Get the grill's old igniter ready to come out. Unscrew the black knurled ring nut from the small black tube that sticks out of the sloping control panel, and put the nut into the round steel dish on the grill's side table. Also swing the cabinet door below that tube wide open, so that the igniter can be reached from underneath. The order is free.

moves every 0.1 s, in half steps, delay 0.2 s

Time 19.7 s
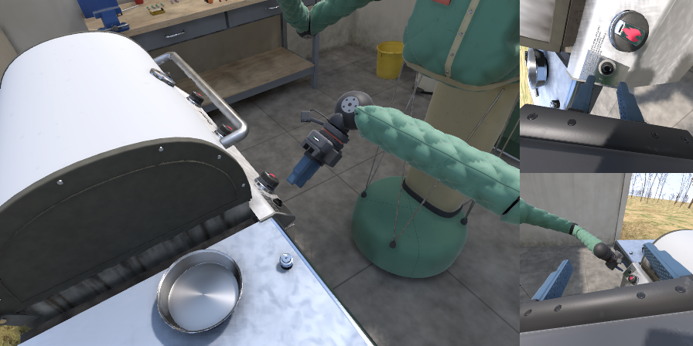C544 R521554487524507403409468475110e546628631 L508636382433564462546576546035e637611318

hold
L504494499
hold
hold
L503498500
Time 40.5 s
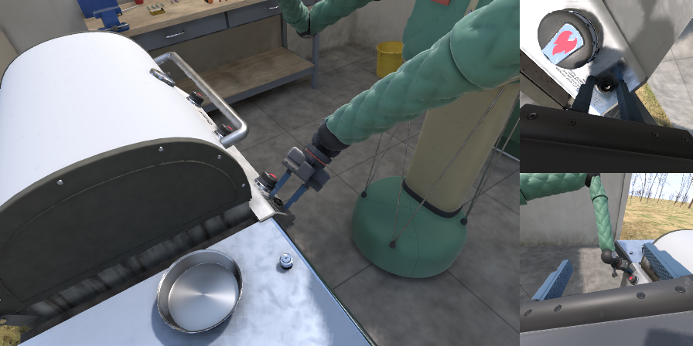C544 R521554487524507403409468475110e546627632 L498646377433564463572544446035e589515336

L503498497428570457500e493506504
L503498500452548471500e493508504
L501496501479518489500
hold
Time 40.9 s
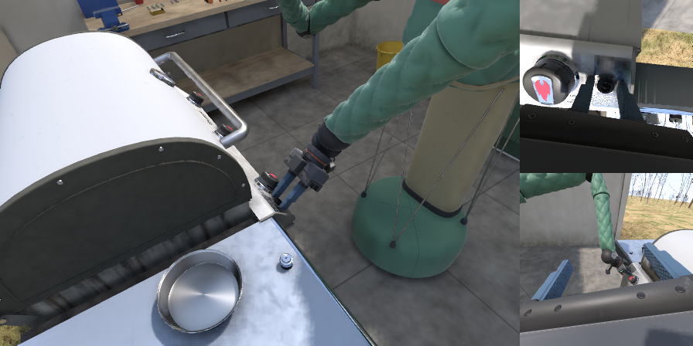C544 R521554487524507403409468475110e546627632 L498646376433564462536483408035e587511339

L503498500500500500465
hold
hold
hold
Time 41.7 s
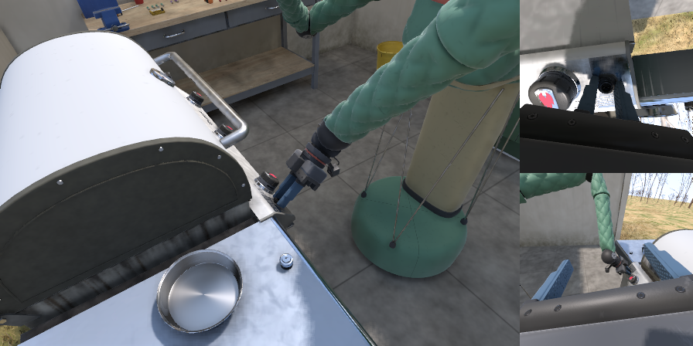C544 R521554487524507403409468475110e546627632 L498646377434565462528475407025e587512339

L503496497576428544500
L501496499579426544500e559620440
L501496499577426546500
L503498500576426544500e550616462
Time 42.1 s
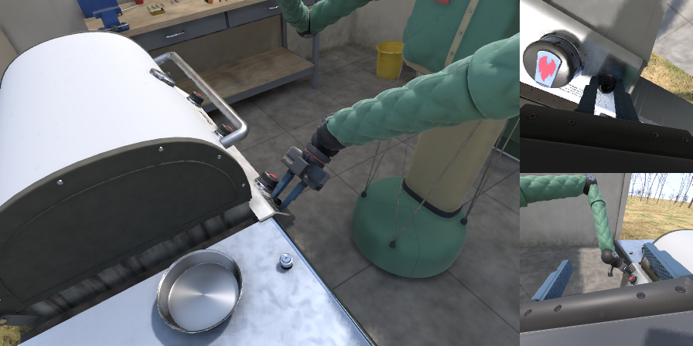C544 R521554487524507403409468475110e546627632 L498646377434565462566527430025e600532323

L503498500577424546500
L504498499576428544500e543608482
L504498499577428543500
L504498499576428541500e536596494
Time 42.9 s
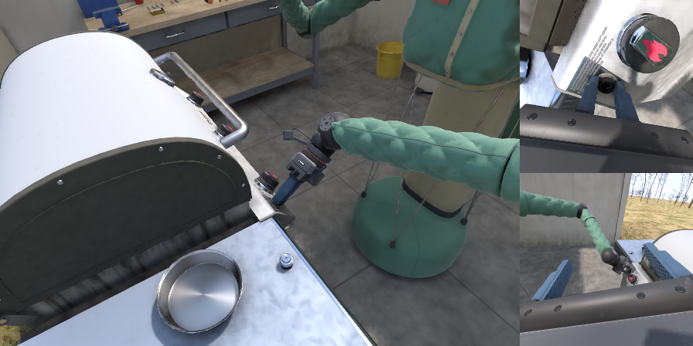C544 R521554487524507403409468475110e546628632 L497646377433564462535572560025e621576312

L504500499579424544500
L506500500577426543500e526590522
L506500500577426543500e520580525
L504500502577426543500e512554519
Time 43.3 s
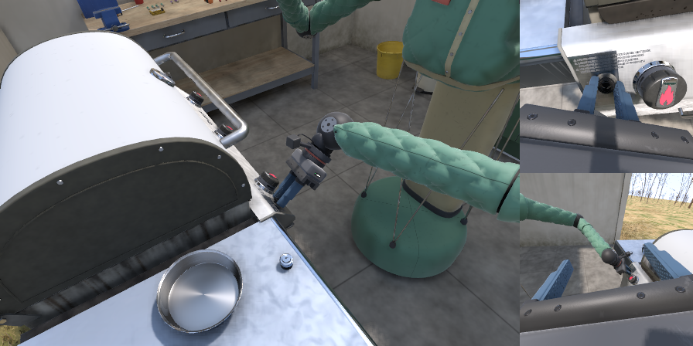C544 R521554487524507403409468475110e546628632 L497646377433564462474527592025e629596315

L504500502577426543500e501524510
L504500502577426543500e496506504
L504500502575428543500e494504503
L504500502550452528500e494502503
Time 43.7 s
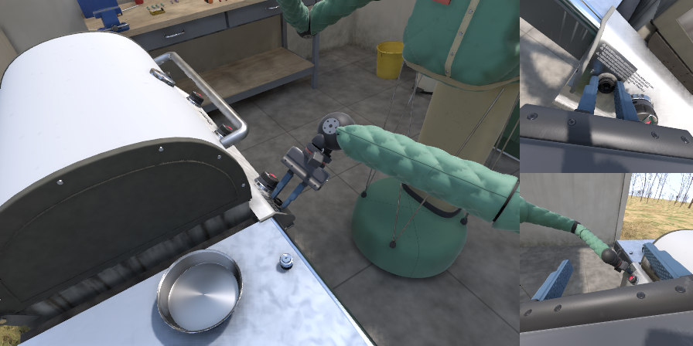C544 R521554487524507403409468475110e546628631 L498646376433564462428459556025e632606318

hold
L503498503504496502500
hold
L503498503500500500510
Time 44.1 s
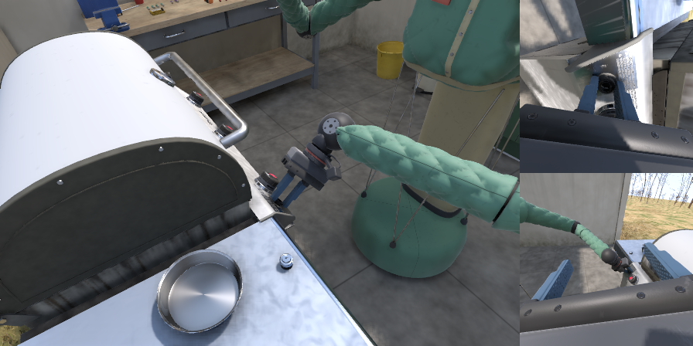C544 R521554487524507403409468475110e546628631 L498646376433564462428431511025e632607318

hold
hold
L501498501
L501498499497504500500
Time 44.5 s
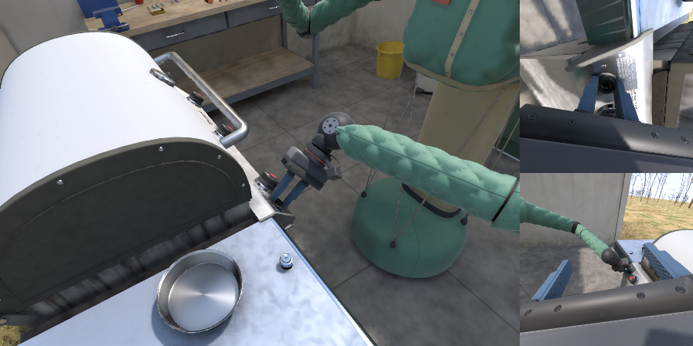C544 R521554487524507403409468475110e546628631 L498646376434564462428431510034e632607318

L501498499472528485500
L503496500443556468500e472432482
L503496500427570459500
L503496500425572457500e464412484
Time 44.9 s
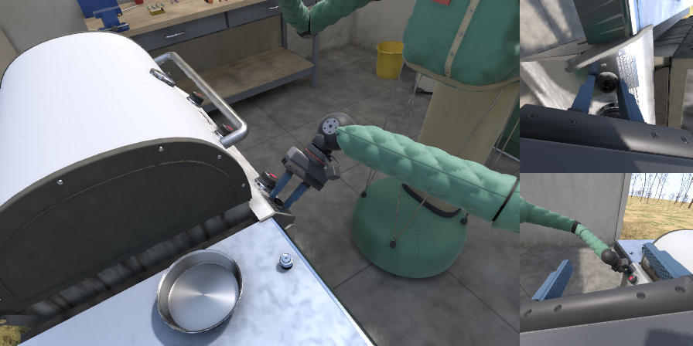C544 R521554487524507403409468475110e546628632 L498646377433564462426436521035e631605317

L503498500425572457500
L503496500425572457500e461412493
L503498500424574456500
L501496499424574456500e453402502
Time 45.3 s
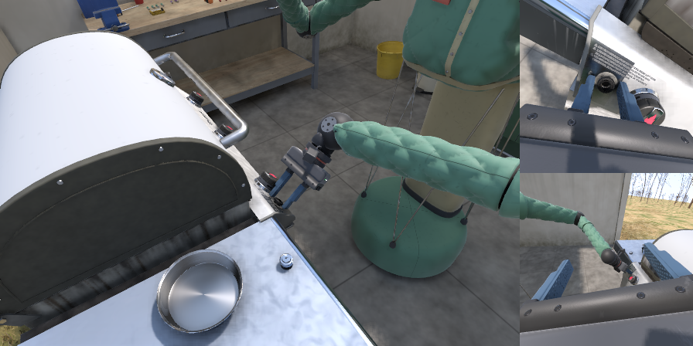C544 R521554487524507403409468475110e546628631 L498646377433564462441486579035e625586313

L504498499424572456500
L504496499424572456500e448400515
L503496500425572457500
L503496500425572457500e448402526
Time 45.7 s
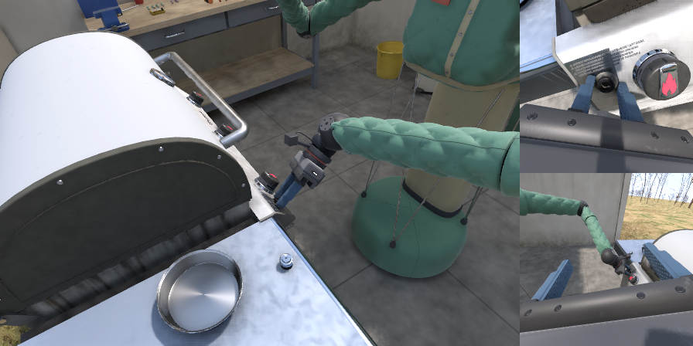C544 R521554487524507403409468475110e546628632 L498646377433564462487541591035e617566313

L503498500424572456500e440394536
L503496500423574454500
L503496500424572456500e433390557
L503500500424574456500
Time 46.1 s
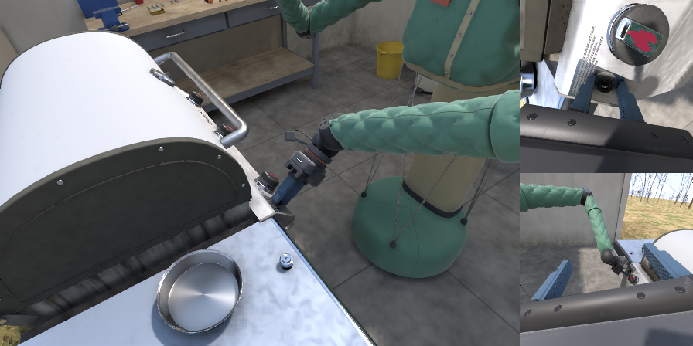C544 R521554487524507403409468475110e546628632 L498646377433564462551577538035e606545318

L503496500425572457500e427390580
L504496499424572456500
L503496500424572456500e445430573
L503498500424570456500e475478532
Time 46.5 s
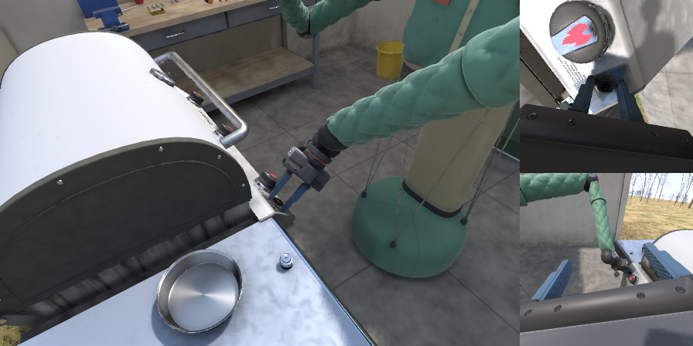C544 R521554487524507403409468475110e546628632 L498646377433564463574556463035e593521330

L504498496424572456500e490502509
L503498497430568459500e493506504
L503498500453546473500e491508505
L501498501479520489500
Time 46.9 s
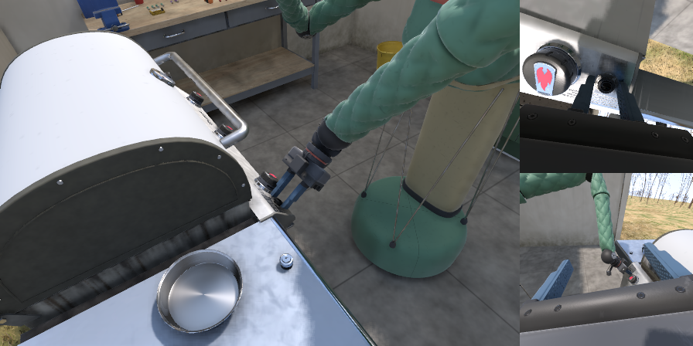C544 R521554487525507403409468475110e545627632 L498646377433564462548498412035e587511339

L501496501
L501496501500500500465
L503496500
hold
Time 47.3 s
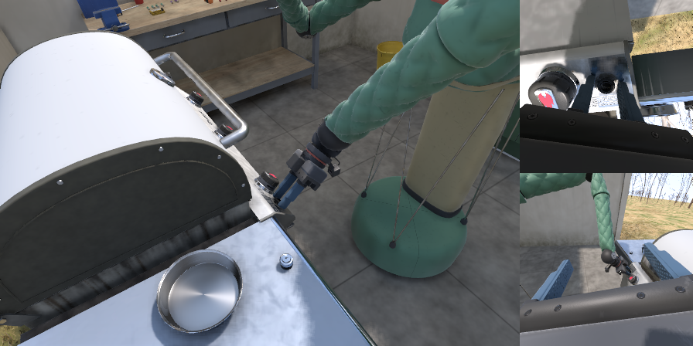C544 R521554487524507403409468475110e546628632 L498646377433564462527473407035e587511340

hold
L504498499503496503500
L504498499529472517500
L503498500557444532500
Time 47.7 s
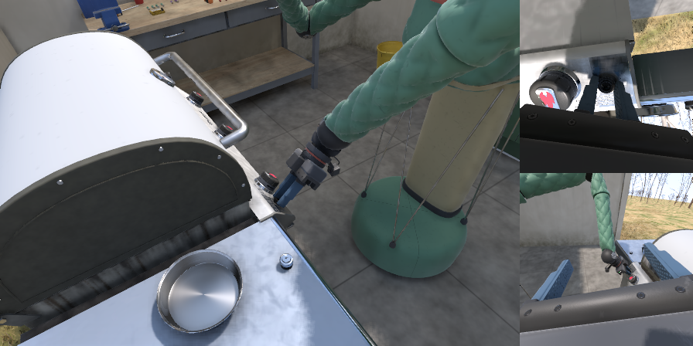C544 R521554487524507403409468475110e546628632 L498646377433564462527474407025e587511340

L504498499575428543500e562618416
L504498499577428543500
L504498499577426543500e558622442
L504498499577424543500
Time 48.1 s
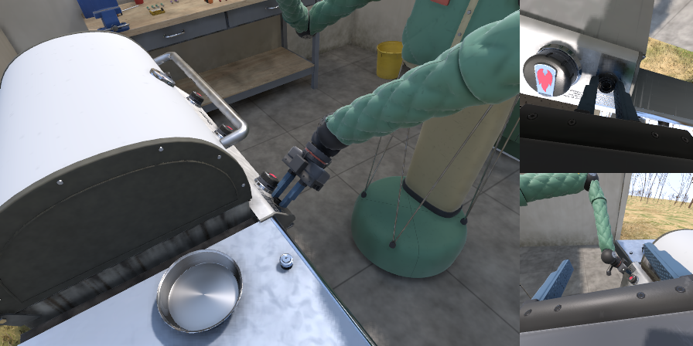C544 R521554487524507403409468475110e546627632 L498646377433564462557512419025e596526327

Re495502494 L503498500577424543500e548614464
L504498499577426543500
L504498499577426543500e542604481
L504498499577426543500
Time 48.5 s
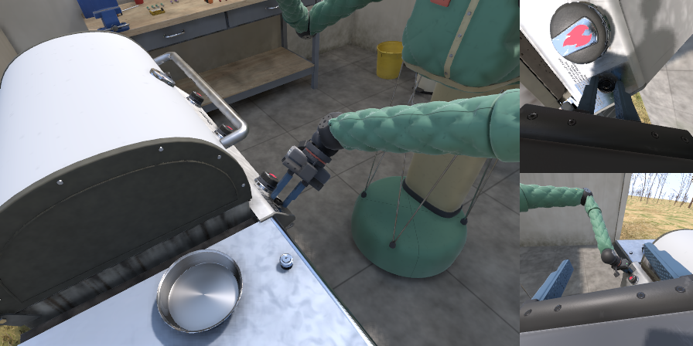C544 R521554487524507403409468475110e545628632 L498646377433564462574560470025e609550316

L504498499576428541500
L504498499577428543500e535596500
L504500499579426544500
L504500499577426543500e531592510
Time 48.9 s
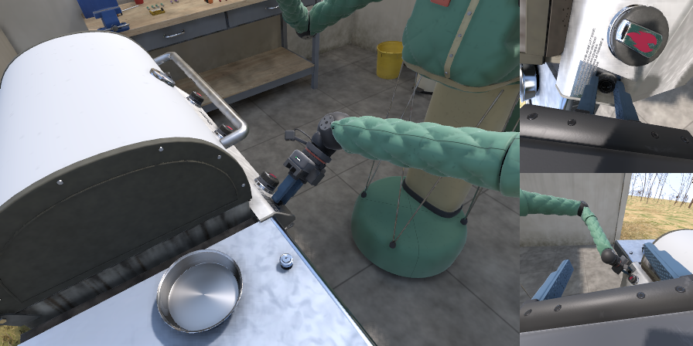C544 R521554487524507403409468475110e545628631 L498646377433564462547576545025e619572312

L504500499579426541500
L503498500579426541500
L506498500577428543500e526590522
L506498500577428543500e524582524
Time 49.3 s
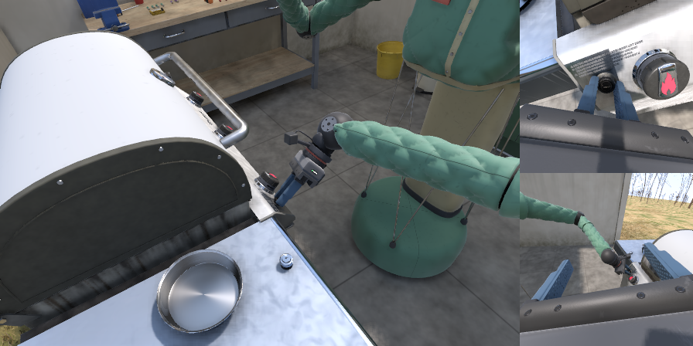C544 R521554487524507403409468475110e546628631 L498646377433564462481535592025e627591314

L507496502577426543500e513554518
L507496502577426543500e502524511
L508494503579426544500e498506504
L508494503575430543500e497502503
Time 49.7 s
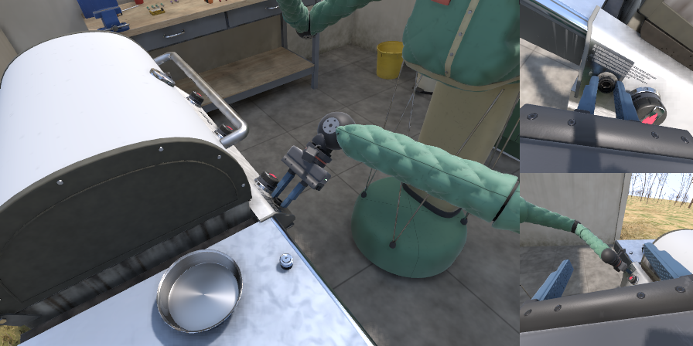C544 R521554487524507403409468475110e546628631 L498646377434564462434473570025e632606317

L508492503548452529500e496502501
L508492503521480514500e494500503
Le497502503
hold
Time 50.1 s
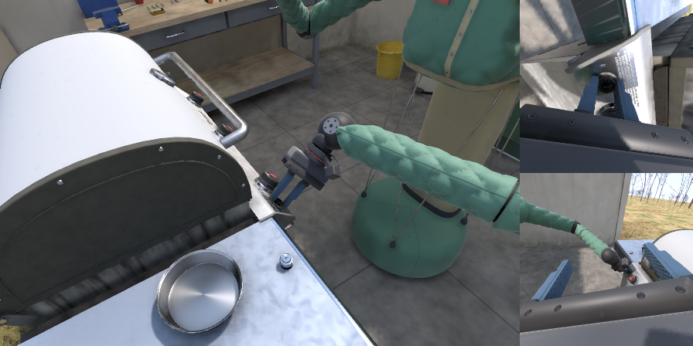C544 R521554487524507403409468475110e546628631 L498646377434564462427432513025e633607318

L508492503500500500510
hold
hold
L507494505
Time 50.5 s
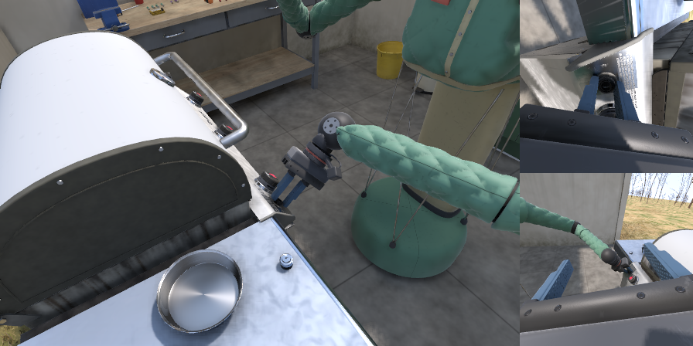C544 R521554487524507403409468475110e546628631 L498646377434565462428431509025e633607318

L501498501496504498500
L500500500472528485500
L499498499443556468500e472434482
L501498499427570459500
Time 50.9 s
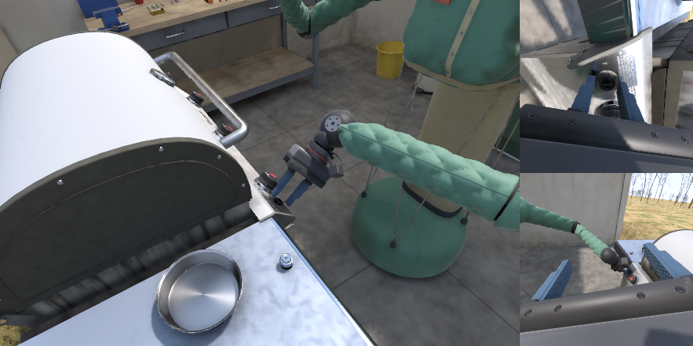C544 R521554487524507403409468475110e546628631 L499645377434564462428431510035e633607318

L503496500425572457500e462410483
L503498500425572457500
L501496499423574457500e459406491
L503498500425574457500
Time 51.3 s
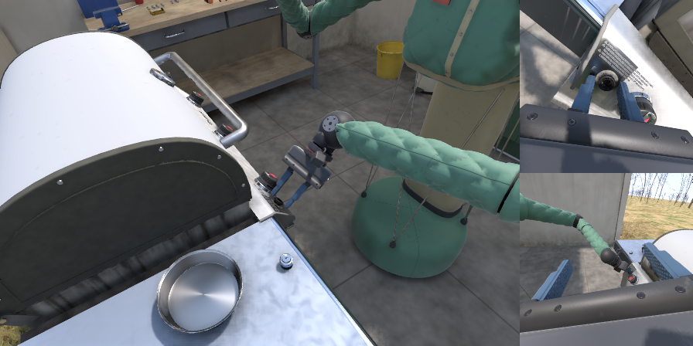C544 R521554487524507403409468475110e546628631 L499646377433564462433471568035e627591314

L501496499424574456500e457408501
L504498499424572456500
L501496499424574456500e450402513
L503498500424574456500
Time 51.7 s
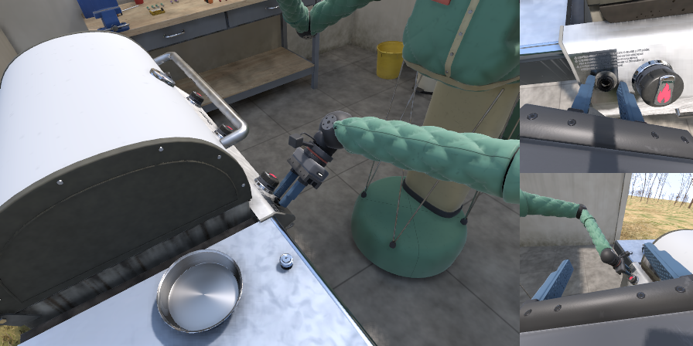C544 R521554487524507403409468475110e546628631 L498646377433564462479533592035e620572312

L501496499424572456500e445398526
L503498500425572457500e442396534
L501496499425572457500e436390545
L503498500425572457500
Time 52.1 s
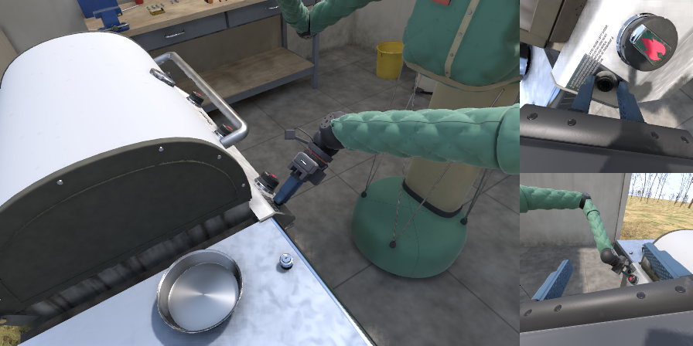C544 R521554487524507403409468475110e546628631 L498646377433564462533571562035e610551315

L503498500425572457500e429392568
L503498497424572456500
L501496499424570456500
L501498499424572456500e440426577
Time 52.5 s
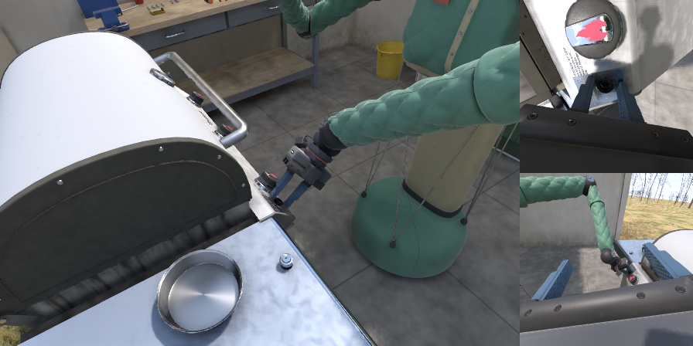C544 R521554487524507403409468475110e546628631 L498646377433564463573566481035e598527326

L503498500424572456500e466466542
L503498497425572457500e487498512
L503498497427570459500e491506505
L503498497453546473500e491508505
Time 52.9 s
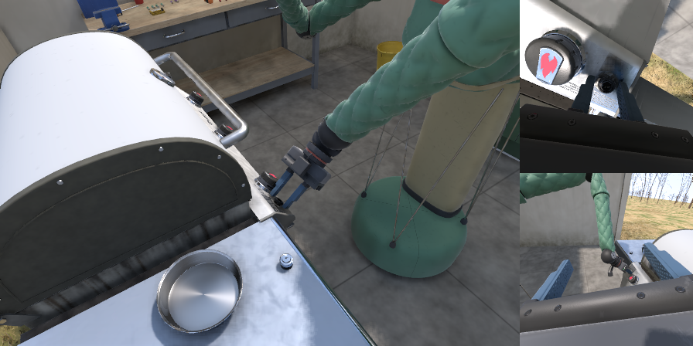C544 R521554488525507403409468475110e546628631 L498646377433564462559514420035e588511339

L501498501481518488500
hold
L503498503500500500465
hold
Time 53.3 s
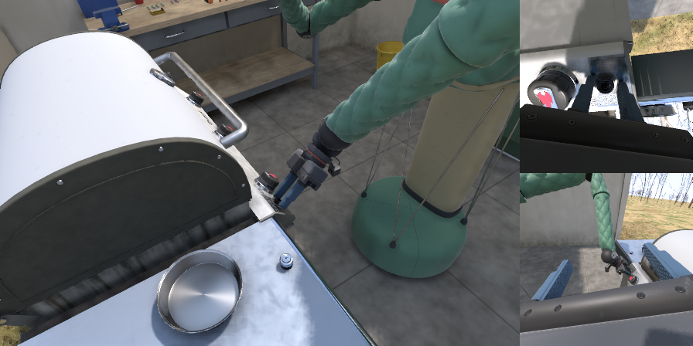C544 R521554487524507403409468475110e546628631 L498646376434565462527474407035e587511340

hold
hold
L503498497503496503500
L503498500529472517500
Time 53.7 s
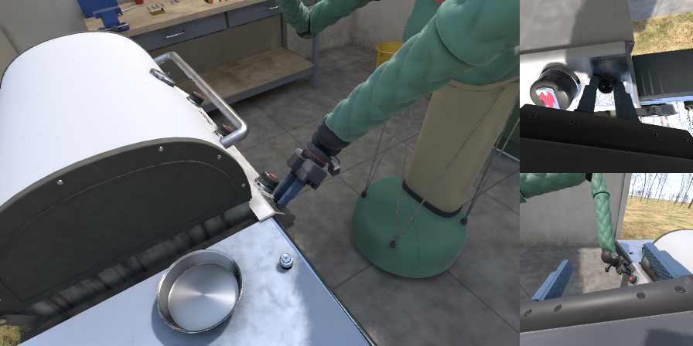C544 R521554487524507403409468475110e546628631 L498646377434565462527474407026e587511340

L503498500557444532500
L504498499573430541500e560616420
L503496497576428544500
L503496497577426543500
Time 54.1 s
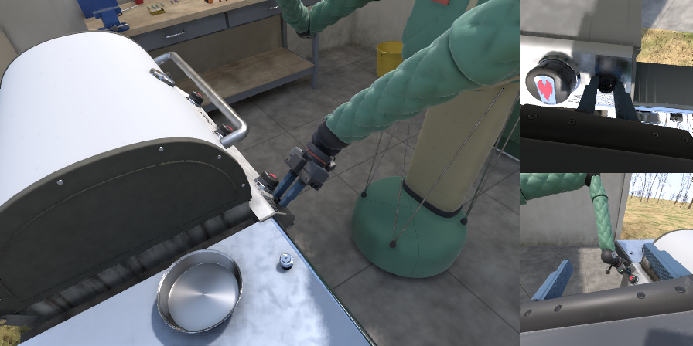C544 R521554487525507403409468475110e546628631 L498646377434564462547497412025e593520331

L501496499577426543500e554620453
Re497498497 L503498500576426544500
L503498500576424544500
L504498499577426543500
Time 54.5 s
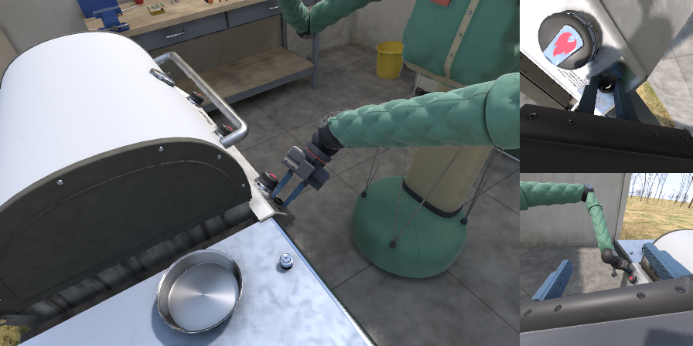C544 R521554487524507403409468475110e545628632 L498646377433565463574554461025e606544318

L504498499577428543500e544608486
L504498499577428543500
L504498499577426543500e531594501
L504498499577424543500
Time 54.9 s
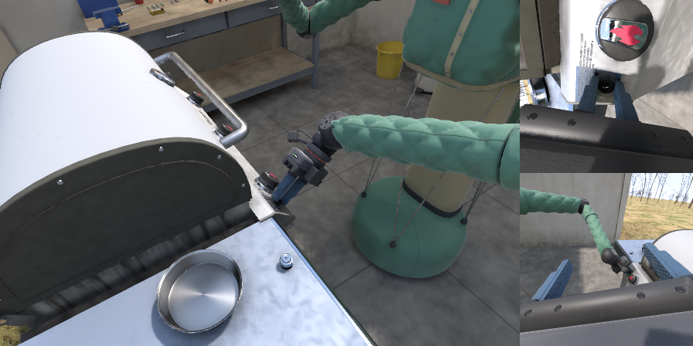C544 R521554487525507403409468475110e546628632 L498646377433564462558577527025e617566313

L504500499576426541500
L504500499577428543500e529592514
L506500500579426544500
L506498500577426543500e526590522
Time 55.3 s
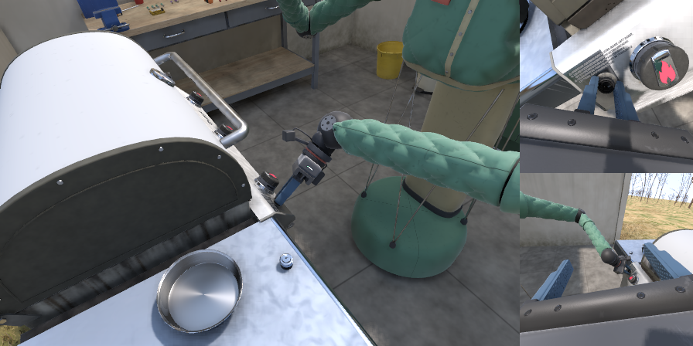C544 R521554487524507403409468475110e546628632 L498646377433564462497549587025e625586313

L507498502576428541500e523584525
L507496502577426543500e513558520
L508496503577426543500e502526511
L507494505577426543500e497508506
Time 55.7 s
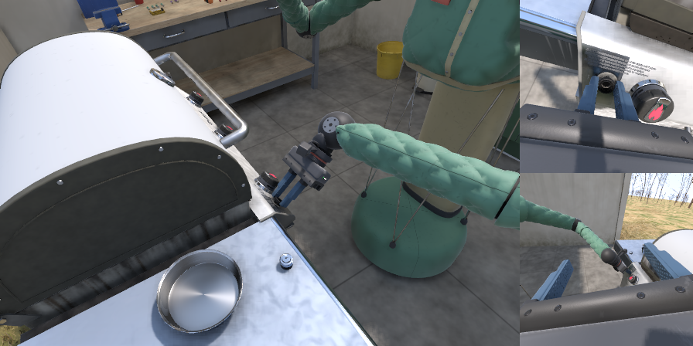C544 R521554487524507403409468475110e546628632 L498646377433564462448496585025e632604317

L508494506573430541500e497504503
L506496503547454527500e494502503
L503498500521482511500
L500498500504498502500
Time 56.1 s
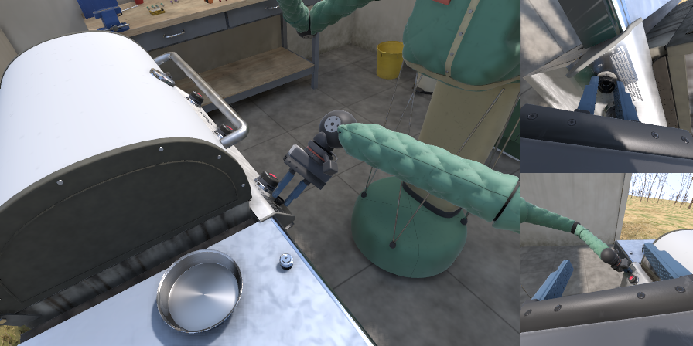C544 R521554487525507403409468475110e546628631 L499645377433564462425440530025e633607318

hold
L503496500
hold
hold
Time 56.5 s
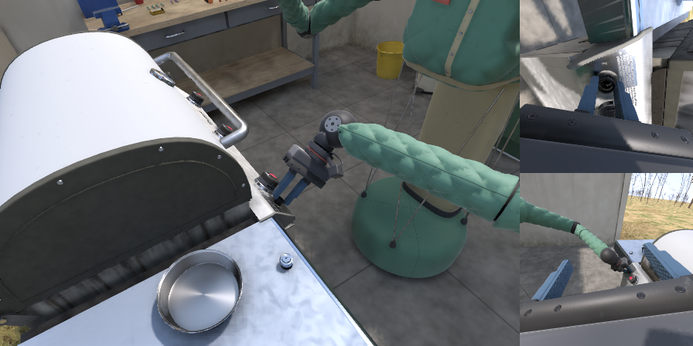C544 R521554487524507403409468475110e546628632 L499645377433564462428431510025e633607318

L503496500
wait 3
L510490502
L518482505
L529468508499502499500
L537456502497504497500e512474484
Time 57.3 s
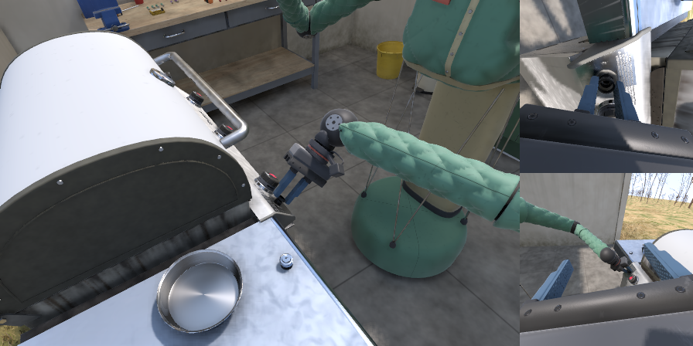C544 R521554487524507403409468475110e546628632 L500644378433564462428431510025e633607318

L535442473493514490500e525450471
L528436442489522483500e538428462
L520434424490526480500e541418462
L513436417487528480500e544422465
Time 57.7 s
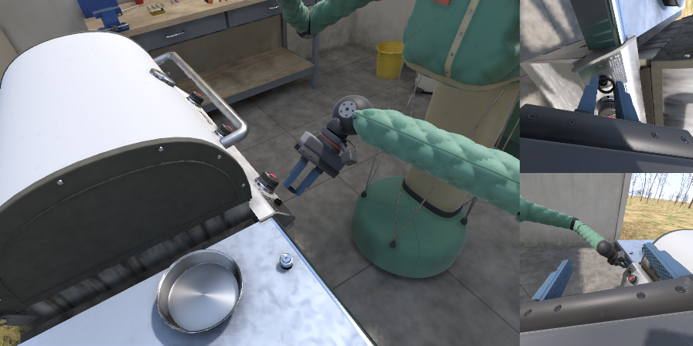C544 R521554487524507403409468475110e546628631 L506634375434566464426436518025e637601314

L502444419487528480500e532430473
L491450422487528480500
L475458423487530477500
L463468425487528477500
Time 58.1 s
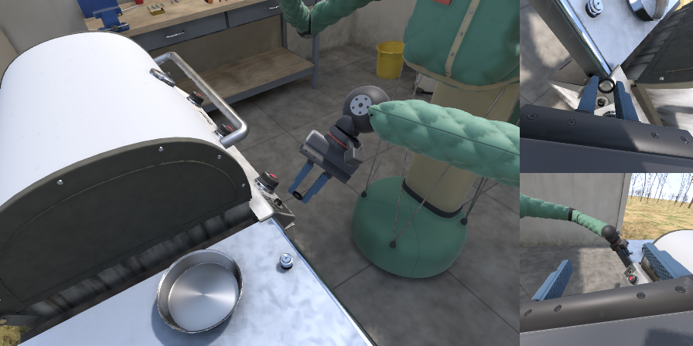C544 R521554487524507403409468475110e546628632 L508624360438572470423448536025e647585306

L448474428485528478500
L438482432487528480500e449468506
L428486430487530480500e433472513
L422490433485528481500e424478518
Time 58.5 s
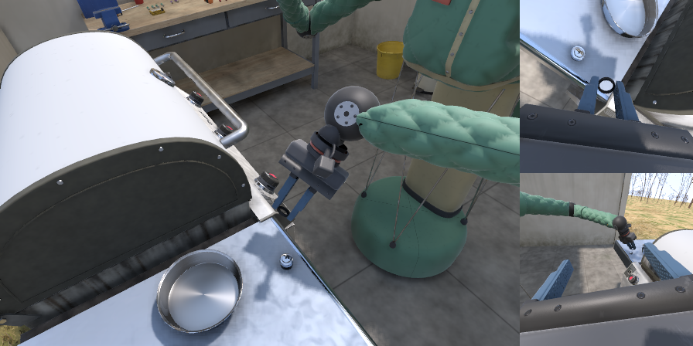C544 R521554487524507403409468475110e546628631 L500617345444579475425465557025e645575304

L422492436484528480500e416480523
L418490434484528480500e411476527
L422492436487528480500
L427494442488526481500
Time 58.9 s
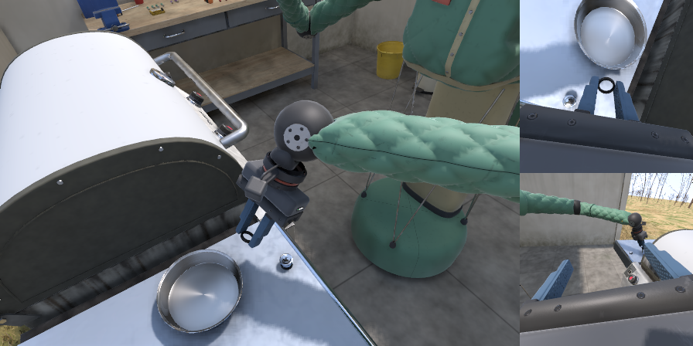C544 R521554487524507403409468475110e546628632 L484615330452585478435483574025e632569307

L445494455489520485500
L469496472492512491500
L488496484
hold
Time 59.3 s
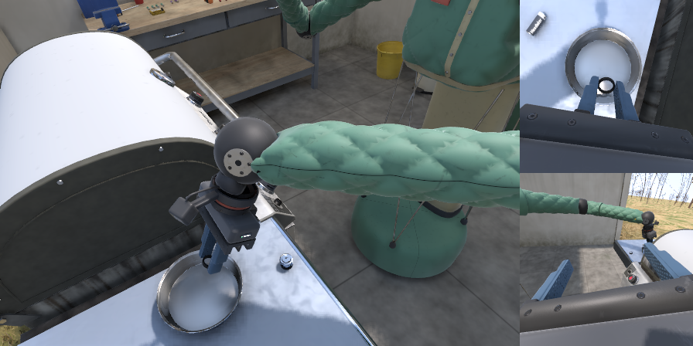C544 R521554487524507403409468475110e546628632 L467615317461590478449499586025e616564313

L503496500
hold
hold
L503498500
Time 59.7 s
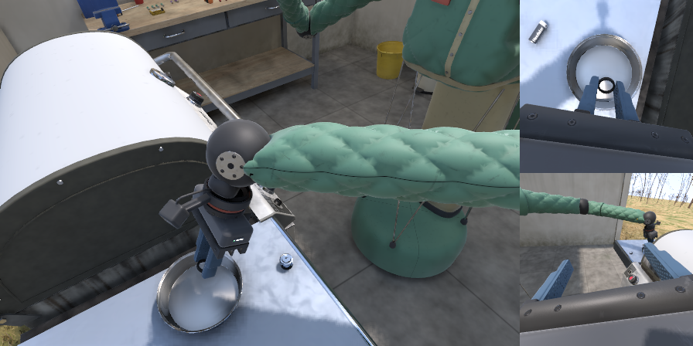C544 R521554487524507403409468475110e546628632 L466614316461590478450500587025e614564314

L503500500
hold
hold
hold
